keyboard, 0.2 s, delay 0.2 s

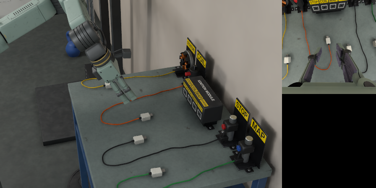R -41 757 1042, 48 87 10, 17 2 -98, 44. Camera 883, 0 59 81, 100 0 0

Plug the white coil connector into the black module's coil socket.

> d10 f21 w3 q1
